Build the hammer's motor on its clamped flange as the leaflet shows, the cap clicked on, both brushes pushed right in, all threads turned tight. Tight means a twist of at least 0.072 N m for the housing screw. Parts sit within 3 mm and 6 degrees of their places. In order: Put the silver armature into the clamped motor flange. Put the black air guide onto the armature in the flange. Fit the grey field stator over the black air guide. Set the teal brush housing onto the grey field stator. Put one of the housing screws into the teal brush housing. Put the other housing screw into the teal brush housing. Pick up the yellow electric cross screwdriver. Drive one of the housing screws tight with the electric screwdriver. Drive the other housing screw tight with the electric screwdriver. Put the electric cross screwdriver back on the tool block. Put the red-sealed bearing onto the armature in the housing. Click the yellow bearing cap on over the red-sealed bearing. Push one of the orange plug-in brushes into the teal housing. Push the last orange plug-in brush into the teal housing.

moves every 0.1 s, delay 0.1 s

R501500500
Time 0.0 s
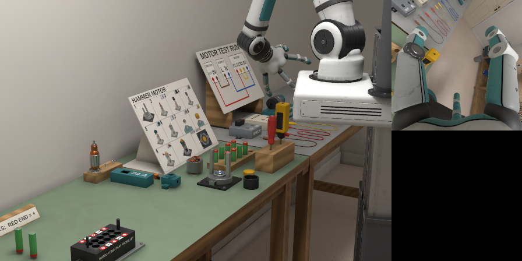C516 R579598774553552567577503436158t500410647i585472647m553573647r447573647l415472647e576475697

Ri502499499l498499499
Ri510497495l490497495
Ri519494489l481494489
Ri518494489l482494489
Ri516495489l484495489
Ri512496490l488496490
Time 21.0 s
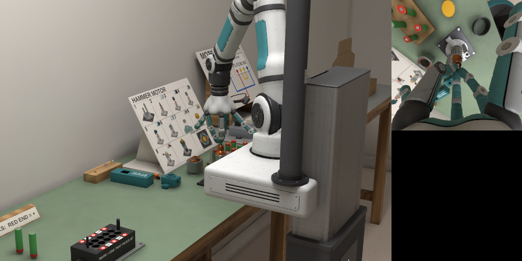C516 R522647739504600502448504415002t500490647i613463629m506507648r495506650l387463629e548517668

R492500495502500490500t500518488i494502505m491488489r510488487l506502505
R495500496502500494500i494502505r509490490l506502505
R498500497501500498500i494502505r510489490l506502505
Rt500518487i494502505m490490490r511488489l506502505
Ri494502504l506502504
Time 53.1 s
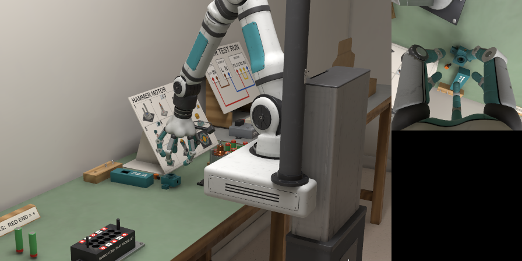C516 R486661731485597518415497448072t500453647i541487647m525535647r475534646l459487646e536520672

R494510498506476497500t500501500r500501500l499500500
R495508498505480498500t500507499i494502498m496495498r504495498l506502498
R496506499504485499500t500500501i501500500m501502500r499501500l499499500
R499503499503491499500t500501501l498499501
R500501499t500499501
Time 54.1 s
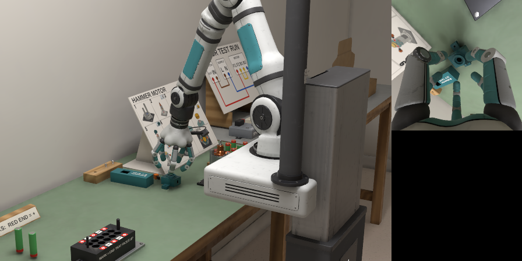C516 R482667731483597520446507416068t500458647i539487646m524534646r475533646l460487647e531523676

R498513503487500489500
R499517502489500490500
R500520501492500493500
R501519500
R501515500
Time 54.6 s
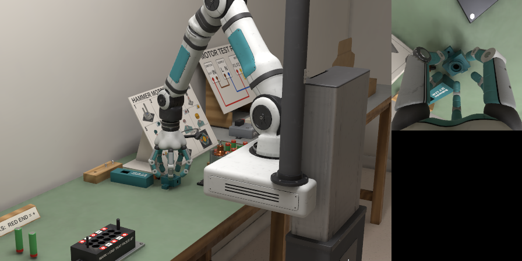C516 R481675731499600501446500416068t500458647i539487646m524534646r475533646l460487647e522531686

R501507500
hold
R501499499
hold
hold
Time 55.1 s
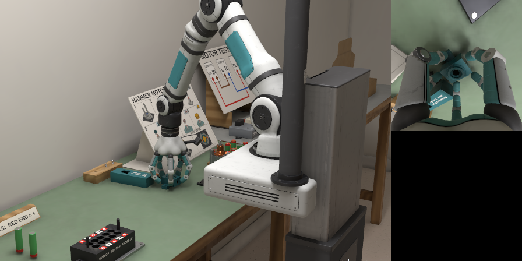C516 R481680731500600500446500416068t500458647i539487646m524534646r475533646l460487647e520533688

hold
Rt500504500i498501501m499498501r502498501l504501500
Rt500506500i496501501m498497501r503497501l505502500
Rt500506500i496501500m498496500r503496500
Rt500506500i495502500m497495500r504495500l505502500
Rt500506500i494502500m497495500r504495500l505502500
Rt500506500m497496500r503495500l505501500
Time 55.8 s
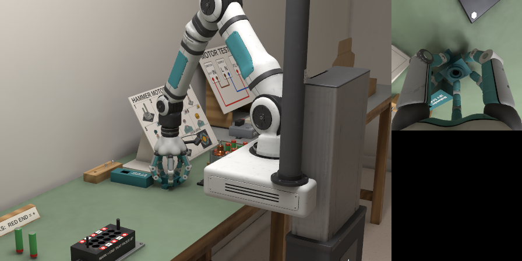C516 R481680731500600500446500416058t500464647i535489647m522530647r478530647l465489647e520533688

Rt500506500i499500500m496496500r504495500l501500500
Rt500506500m496495500r504495500
R501500500t500506499r504495499
Rt500500499m497495499r501499499
Rt500507497i490503497m495493497r505492496l509502497
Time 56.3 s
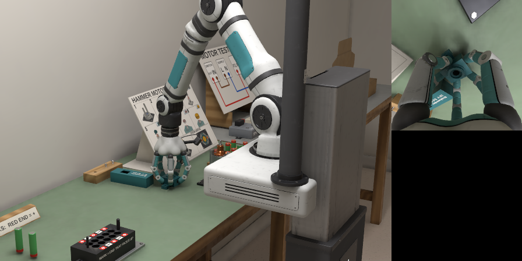C516 R481680731500600500446500416043t500472647i534490647m518525647r483524647l466490647e520533688

Rt500517492i476507490m487482489r513481489l523507490
Rt500527486i466511481m481473480r519472480l535511481
Rt500528484i464511478m481471478r520470478l537511478
Ri464510478m485472480r517471479
Rm487472481r515471479
Rr513471480
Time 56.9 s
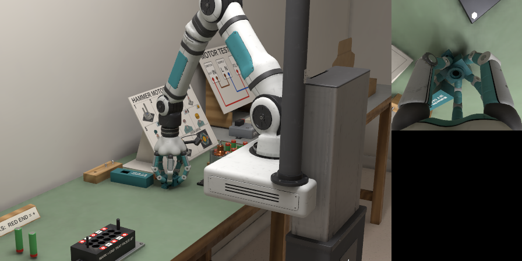C516 R481680731500600500446500416036t500473646i532491646m512522645r488522645l468491646e520533688

Rm488472481r513470480l536509478
hold
R502494500500503500500
R505485501501509501500m489471481r512470480
R510475502501516501500
R515469502502522502500i464509478m490471482r511470481
R517466502502527502500
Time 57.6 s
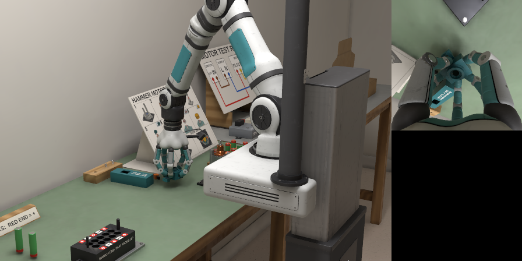C516 R484672732499600501433500426036t500473647i532491646m512522645r488522645l468491646e524530685

R518464503502529503500
R518464504502530503500m491471482r509469481
R519464503502531503500
R519464503502531504500m492471483
R519464503501530504500
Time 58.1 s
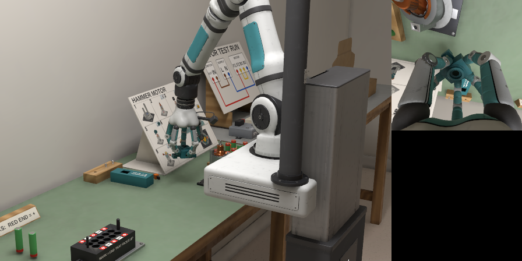C516 R493653734495600507404497473036t500472647i532491646m512522645r488522645l468491646e537520673

R522466503500530504500i463510478m493471484r508469482
R525469505499531503500
R533475507497530501500
R542483509494529499500i463510477m494471483r507469482l537510477
R545496510493525498500
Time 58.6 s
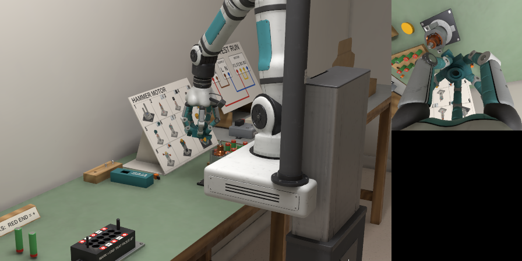C516 R507638737495600508404493529036t500472647i532491646m513522645r488521645l468491646e549515660

R541510509493520497500
R529519507494513497500m495471484r506469482
R513522503497506498500
R503518500t500528483m496470484r505469483
R500509499
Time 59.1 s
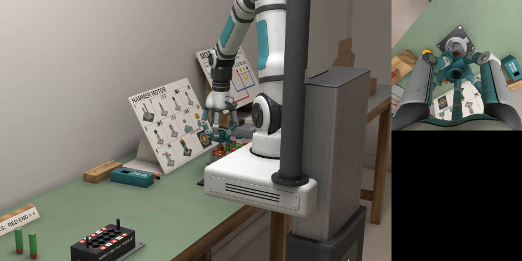C516 R523645740499600499415500553036t500472647i532490646m513521645r487521645l469490646e550516667

hold
Rm497471485r504469484
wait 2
R500499500500499499500m498470485r503469483l537510476
R500500501499499498500
R500501501499500498500m499470485r502468483
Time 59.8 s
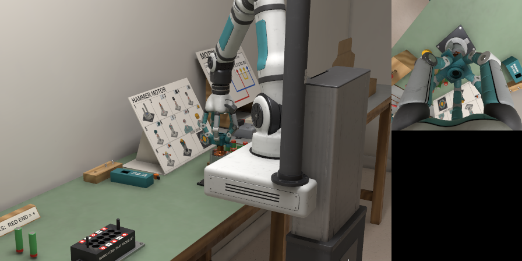C516 R522646740500600500415500553036t500472647i532490646m513521645r487521645l469490646e549516668

R500503500
R501505499
R501506499m500470485r501469484l537510477
R501505500
R501505500
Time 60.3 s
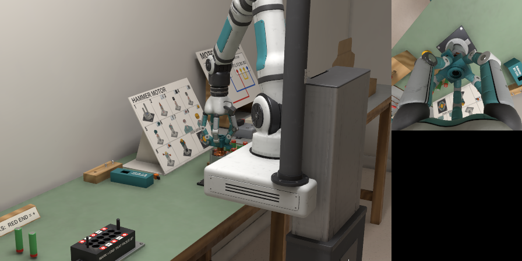C516 R522648740502600499415502553036t500472647i532490646m513521645r487521645l469490646e548517670

R501505499
R500505499
R500505500
R501505500
R501504500t500529483i463510477m501471486
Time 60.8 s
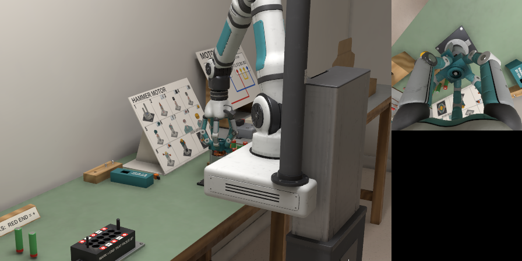C516 R522651740502600499415502553036t500472647i532490646m513521645r487521645l469490646e547518673

R501504499
hold
R501501500
hold
hold
Rt500524487i469508483m499476489r501475488l532508482
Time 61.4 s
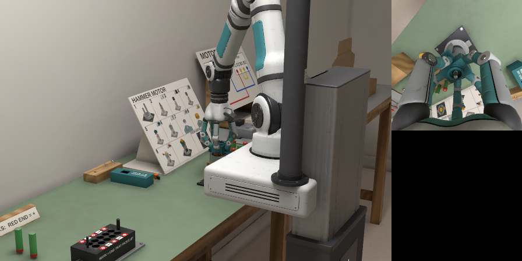C516 R522653740502600499415502553037t500471647i532490647m513522645r487522646l468490646e547518674

Rt500510496i487503495m498492497r500490497l513503495
Rt500499500i500500501m501500500r500500501l500500501
Ri501500500m501500500r499500500l499500500
Rm501500500r499500500
Rt500500499i500500499r498500499l500500499
Rt500498499i501499499m502501499r497501499l498499499
Rt500493500i505498500m506506500r493506500l494498500
Rt500490500i508497500m510510501r489510501l492497500
Rt500493500i506498500m508508501r491508501l495498500
Rt500497500i502499500m504504501r496504501l499499500
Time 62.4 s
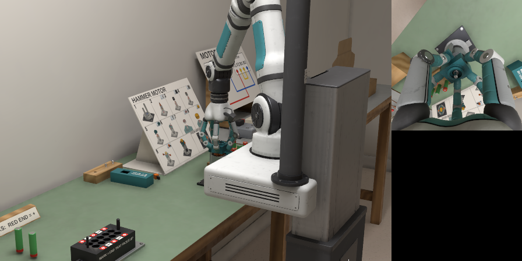C516 R522653740502600499415502553053t500463647i538488647m519527646r481528646l462488647e547518674

Ri498501500
Rt500501500i497501500l503500500
Ri497501500l503501500
hold
hold
R500488500
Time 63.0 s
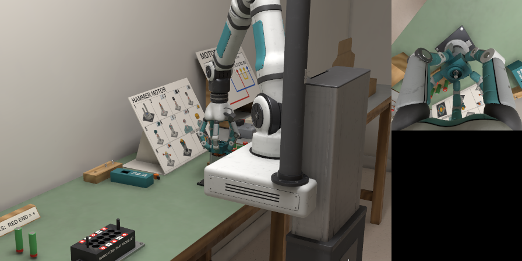C516 R522653740502600499415502553062t500461647i538488647m523531646r477532647l463488646e547518674

R498477500500499500500
R485471502500493500500
R471473504500487501500
R458481507500482501500
R454489508500481501500
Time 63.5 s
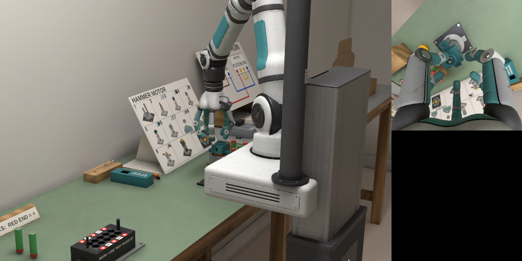C516 R516643741502600499410502544062t500461647i538488647m523531646r477532647l463488646e547517669

R460494507500483501500
R472495504500488502500
R487497502500494501500
R497499500501498501500
hold
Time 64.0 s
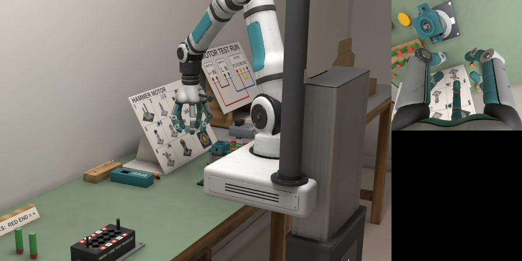C516 R498639744501600499402501520062t500461647i538488647m523531646r477532647l463488646e541519673

R501499499
Rm500501500l499500500
R501499500t500493502i510497502m504506502r496506502l488496503
Rt500476504i529491503m514519504r486519504l465488503
Rt500460502i557482495m523532502r476533502l439480492
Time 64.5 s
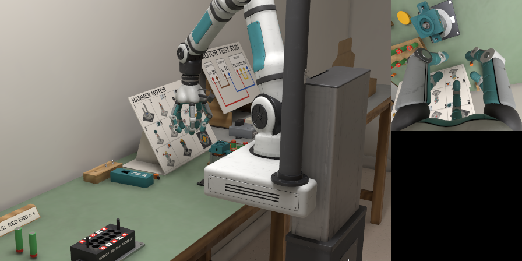C516 R498639744500600500402500520068t500458648i542486648m525534648r475534648l458486648e541519672

Rt500460499i563480483m526535498r474535498l442481486
Rt500472496i548484480l461487484
Rt500485496l484495490
Rt500494498i511496491m504505498r497505498l493498494
Rl494498495
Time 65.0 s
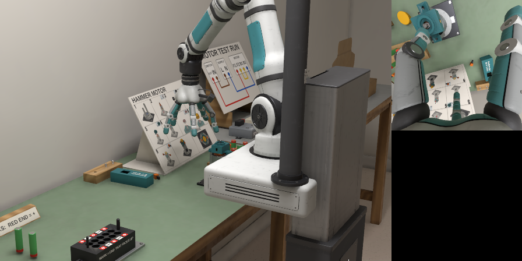C516 R498639744500600500402500520158t500412647i610464632m552571647r448571647l397466638e541519672

hold
R500499499t500505500m499499500r500499500l491497492
R495500497501500501500t500510500m497496500r503496500
R489501493502500503500t500512500m495493500r505493500
R485502490503500504500t500510500m494492500r506492500
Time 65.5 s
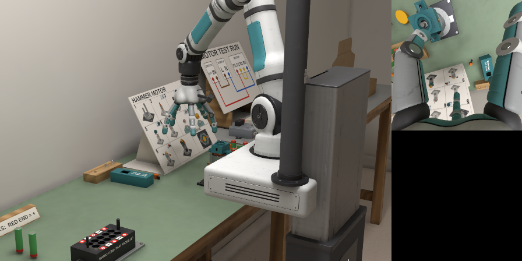C516 R496639743499600501402499520154t500417647i613463629m551570647r449570647l389464631e541519672

R482502488504500505500t500507500m493491500r506492500
R478503487505500506500t500506500m493491500r506492500
R474503486505500506500t500504500m493491500r506492500
R472504484505500507500t500504500m494491500r506492500
R471505484506500507500t500505500m494491500r506492500
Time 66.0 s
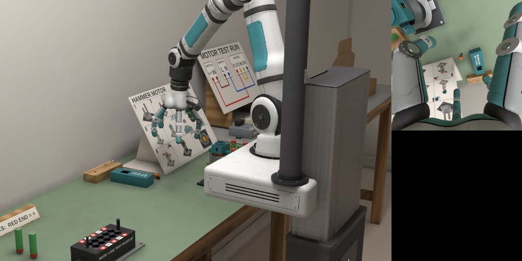C516 R484641737489599509403488519125t500428647i613463629m541556647r458558647l389464631e541518668

R471505486506500507500t500507500m493491500r506492500
R470504487505500506500t500508500m493491500r506492500
R469504489504500506500t500508500m493491500r506491500
R469505491503500506500t500508500m493491500r506491500
R468505495502500505500t500508500m493490500r507491500
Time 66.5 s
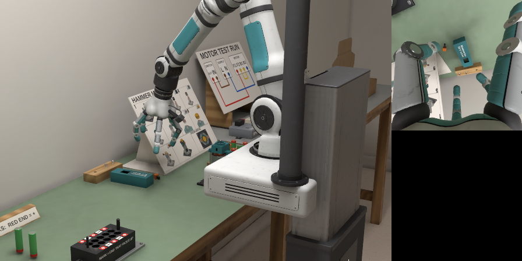C516 R467644730479596519405475518098t500439647i613463629m531543647r467546647l389464631e537518665

R468505498502499504500t500507500m493490500r507491500
R468506500501499503500t500508500m493490500r507490500
R468505502501500503500t500509500m493490500r507490500
R468505504t500511500m493490500r507490500
R468506506500500502500t500512500m493490500r507490500
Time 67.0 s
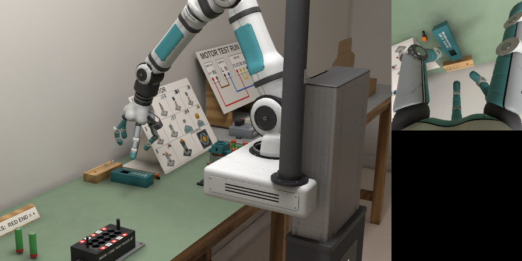C516 R448647730473594521406469517067t500451647i613463629m521530647r477532647l389464631e528522669

R470507510t500512499m493490499r507490499
R473509514t500511499m493490499r507490499
R476511517500500502500t500511500m496495500r507490500
R479513519t500511500m497496500r503496500
R482514522501500501500t500511500m498497500r503495500
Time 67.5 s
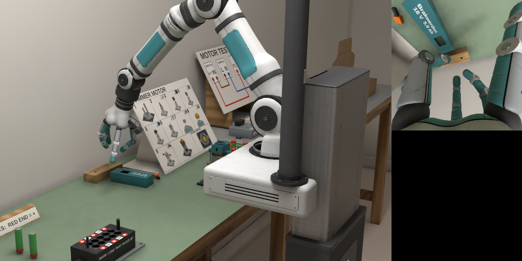C516 R433653737471594521407468517035t500469646i613463629m513517647r486519647l389464631e516529676

R485515524t500511500r502497499
R490515525t500502499i499500500m497496498r503495498l499500499
R495515525502500500500t500509495i497501502m493490495r508490495l501500501
R497513523t500502500i500500499m500499500r501499500l498500498
R498511520t500503499i502499498m499499499r501499499l498499498
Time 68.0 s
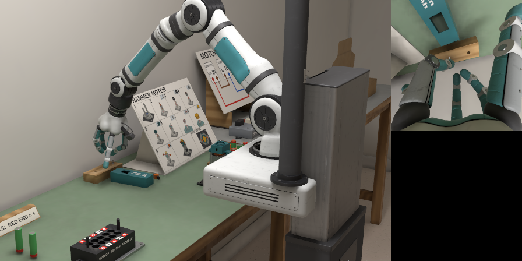C516 R426662750472593522407468516014t500481644i609465633m508511644r492511645l390464632e508539685

R499509517t500509496i502499498m496494496r504494496l501500500
R499507513501500500500t500499502i504499496m502503502r498503502l498499498
R500504507t500500501m500501501r500500501
Rt500505497i502500499m496496497r504496497l499500499
Rt500498501i504499496m502504501r498503501l497499497
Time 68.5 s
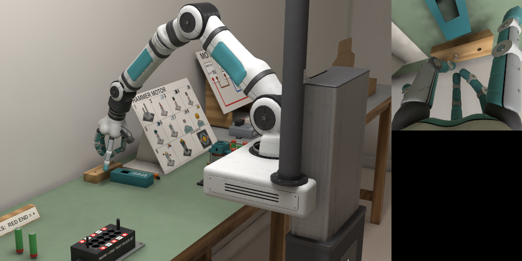C516 R425666756472593523407468516014t500484645i608465633m508511645r492511645l389464631e505545690

Rt500497502m503504502r497504502
hold
Ri502499498l496499496
Rl497499497
hold
Rl497499497
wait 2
R500502501496500495500
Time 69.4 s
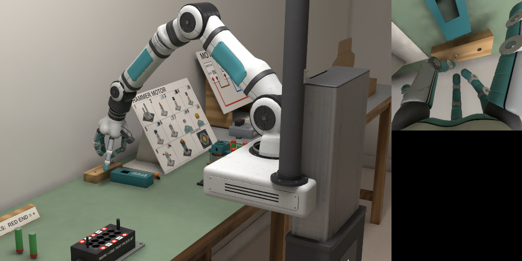C516 R425666756472593523407468516019t500482646i613463629m510514646r489514647l389464630e505545690

R498506502492500490500
R496510503488500486500
R496512504485500483500
R498515503487500485500
R500518501492500491500
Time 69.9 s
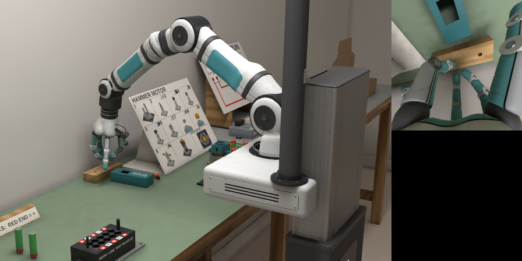C516 R424670757491599507402489519020t500482646i613463629m510514646r489514647l388464630e498558695

R501513500497500496500
R501505500
R501500500500500500500
hold
Rr500501500
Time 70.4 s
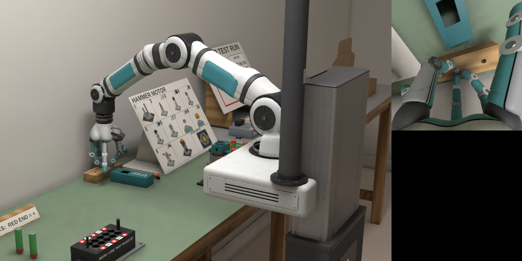C516 R424676757500600500402500520019t500482646i613463629m510514646r489514647l388464630e494568699

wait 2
Rt500502500m499498500r501499500l499500499
Rt500504500m497496500r503496500
R501499499t500504500
Rt500504500m497496500r503496500
Rt500504500m497496500r503496500
Rt500504500m497496500r503496500
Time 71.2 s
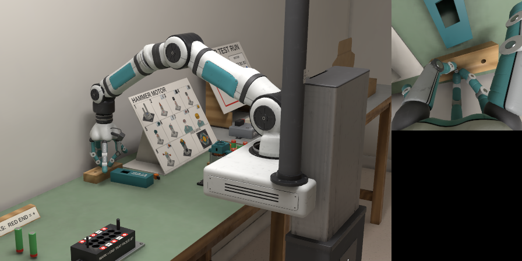C516 R424676757500600500402500520010t500487646i613463629m508510647r492511647l389464631e494568698

Rt500504500m497496500r503496500
Rt500501500r501499499
R501500500t500503498i498501502m498497498r502497498l499500499
Rt500504497i495502504l501500501
Ri494502505l502500502
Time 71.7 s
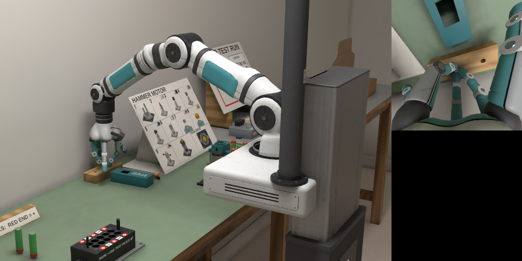C516 R423676757500600500402500520005t500488647i612464630m506508647r493508647l390465632e494568698

Ri494502505m498498498l502500502
hold
Rt500503498i496501503l502501501
Ri496501503
R501496500
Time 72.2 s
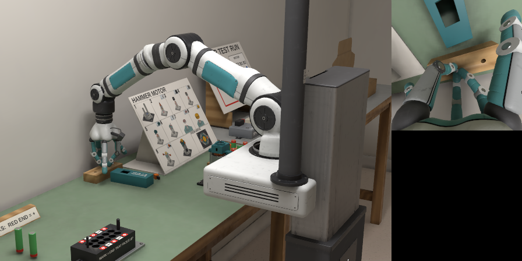C516 R423676757500600500402500520005t500489646i605466636m506508647r494509647l395466636e494568699

R501487500
R502477498500500501500
R504470489502499503500
R507468480505498507500
R509472472507497510500
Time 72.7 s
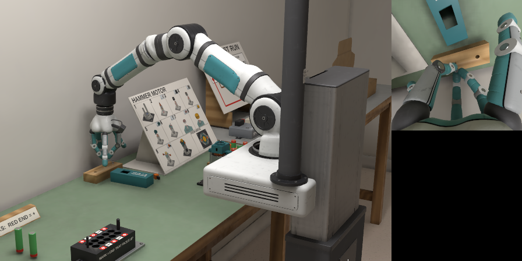C516 R424666755496600502402496519005t500489646i602467638m506508647r493508647l398467638e497561696

R511478467508496511500
R515482465509495511500
R525483465510493510500
R534484467510490508500
R544487474509488503500
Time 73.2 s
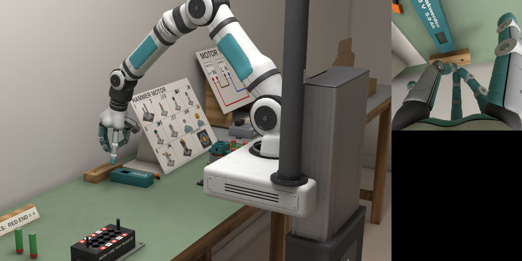C516 R433655737476595517404474506005t500489646i602467638m506508647r493508647l398467638e511535680

R551490482507487499500
R554493488505486496500
R555494492504486494500
R556494495503486493500
R555493497502486492500
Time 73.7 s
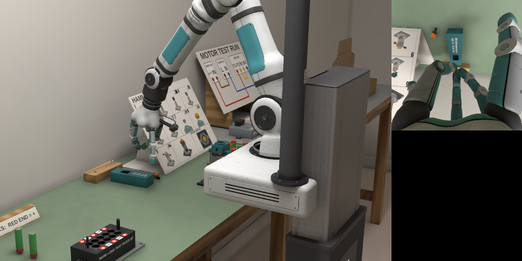C516 R460650730474594522405479478005t500489646i602467638m506508647r493508647l398467638e530521669

R555494502500486489500
R554494508496486487500
R553494514493486485500
R552494519491486484500
R551495522489487484500
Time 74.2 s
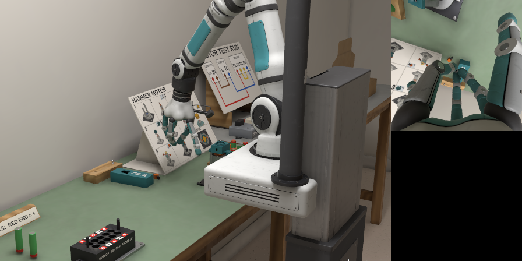C516 R489647733490599512411496454005t500489646i602467638m506508647r493508647l398467638e542517665

R549497523487488484500
R546501522487488484500
R540507519489490487500
R527513513492493491500
R516515507496496494500
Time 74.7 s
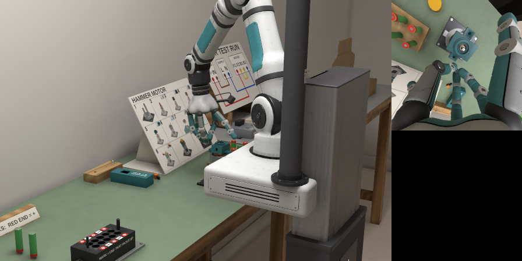C516 R513648743514599491423505436005t500489646i602467638m506508647r493508647l398467638e541521678

R507509502
R502502500500500499500
Rt500502499m499497498r502496497
hold
hold
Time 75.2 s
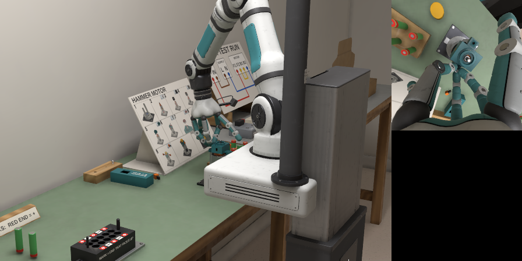C516 R515652744518598489425506434005t500488646i602467638m506508647r494508647l398467638e539523683

Rm499498499r501498499
R500499499
R500500499
R501501499
hold
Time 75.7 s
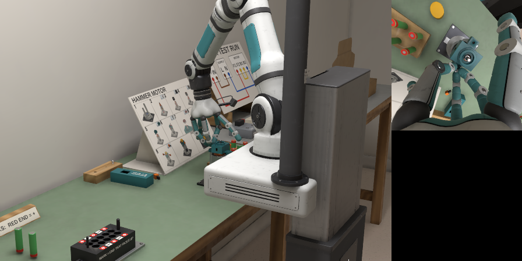C516 R515652744518598489425506434006t500488646i602467638m507507647r493508646l398467638e539523683

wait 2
R501500499
R501501499
R501502500
R501502500
hold
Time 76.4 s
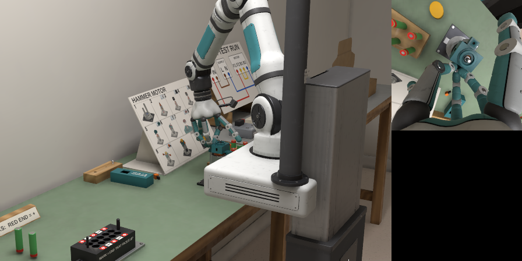C516 R515653744518598489425506434006t500488646i602467638m507507647r493508646l398467638e538524683

hold
hold
R500500499
R500501499m499499499r501499499l496499497
R501501499t500501500m499500500l499500499
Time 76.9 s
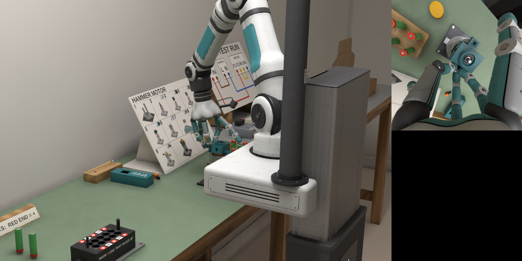C516 R515653744518598489425506434006t500488646i602467638m507507647r493508646l398467638e538524683

Rt500499500m500501500r500501500l499500500
Rm501501500r499501500
Rt500499500
Rt500499500m501501500r499502500
Rt500498500m501502500r498502501l502500501
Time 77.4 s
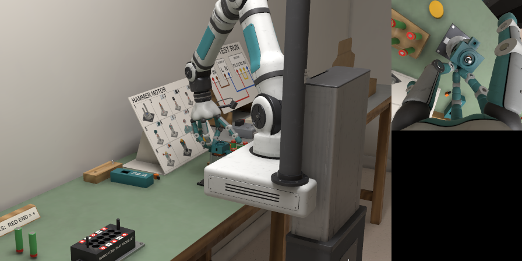C516 R515654744518598489425506434008t500487647i602467638m508508647r493508646l398467638e538524683

Rr498503501
Rt500500499l503501502
Rt500501500
hold
Rr498502501
hold
R500498499i501500500l499500500
R499489498501500501500i505498496m500501500r500501500l493498495
